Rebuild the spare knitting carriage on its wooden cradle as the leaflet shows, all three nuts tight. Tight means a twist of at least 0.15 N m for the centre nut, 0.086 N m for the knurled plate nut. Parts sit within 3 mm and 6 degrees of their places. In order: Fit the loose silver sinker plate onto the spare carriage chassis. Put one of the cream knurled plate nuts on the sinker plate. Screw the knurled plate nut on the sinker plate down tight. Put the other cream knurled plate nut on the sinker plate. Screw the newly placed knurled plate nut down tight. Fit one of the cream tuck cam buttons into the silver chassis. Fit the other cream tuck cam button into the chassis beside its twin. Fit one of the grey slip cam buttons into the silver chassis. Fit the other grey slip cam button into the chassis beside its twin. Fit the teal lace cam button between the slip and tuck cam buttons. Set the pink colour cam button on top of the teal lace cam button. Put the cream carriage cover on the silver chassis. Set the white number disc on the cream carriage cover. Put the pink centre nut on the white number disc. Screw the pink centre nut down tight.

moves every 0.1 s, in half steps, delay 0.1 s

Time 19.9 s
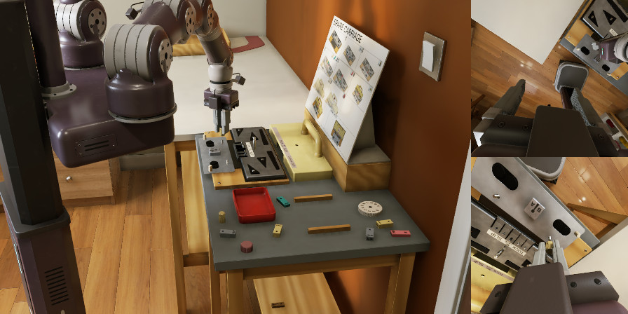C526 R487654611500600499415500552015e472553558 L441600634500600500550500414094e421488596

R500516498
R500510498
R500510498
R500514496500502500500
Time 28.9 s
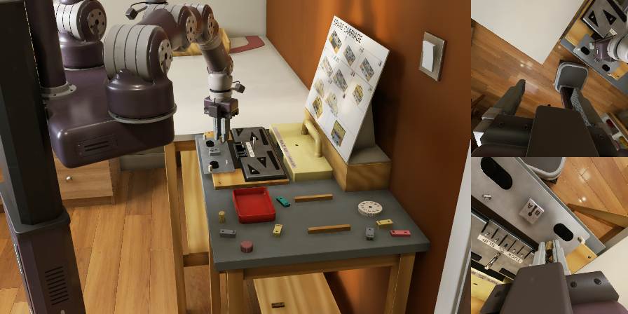C526 R487659611500600500414500552015e472558559 L441600634500600499550500414094e421488596

R500498496500522500494
R500498496500548500504
R502498496500582500500
R502498496500606500500
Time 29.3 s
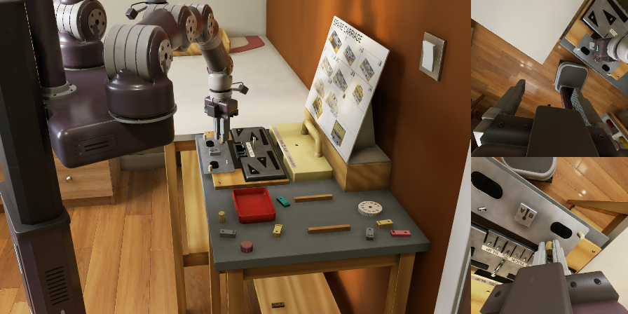C526 R487659611500600500430500571015e472558559 L441600634500600499550500414094e421488596

R502498496500614500500
R502498496500614500500
R501498494500616500500
R501498494500616500500
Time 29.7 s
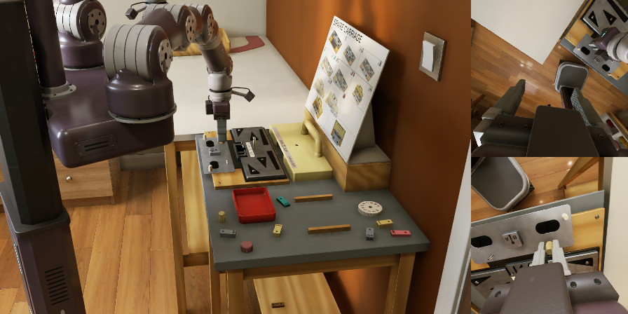C526 R487659611500600500503500600015e472558559 L441600635500600499550500414094e421488596

R501498494500616500500
R501498494500614500500
R501498494500616500500
R501498492500616500500
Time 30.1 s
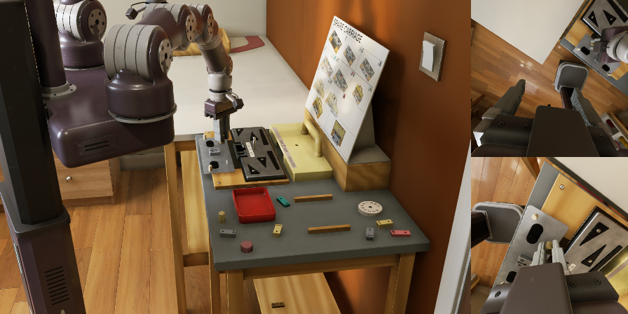C526 R487659611500600500576500565015e472558559 L441600635500600499550500414094e421488596

R501498492500616502500
R501498492498616502500
R499498492498616502500
R499498492498614500500
